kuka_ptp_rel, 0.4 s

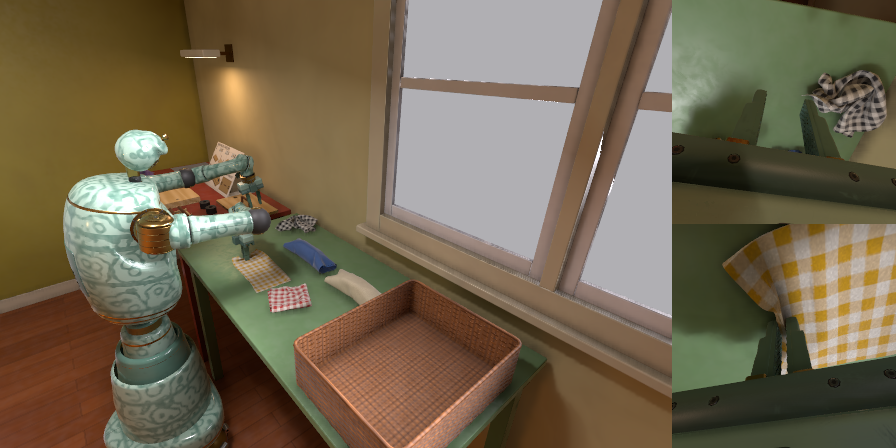R joints 94 8 -104 92 -125 92 58, 440 11 13, 1 -4 -100, 2 -100 4, 7. L joints 88 34 -66 84 113 -123 -8, 602 218 161, 17 1 -99, 98 -8 17, 37. Torso joints 280. Base. Camera -78 -1315 819, 55 72 -43, 79 -61 0

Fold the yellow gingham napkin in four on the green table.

R: PTP_REL {A1 0.21, A2 0.89, A3 0.42, A4 0.94, A5 0.15, A6 -0.22, A7 0.02}
R: GRIP(7.7)
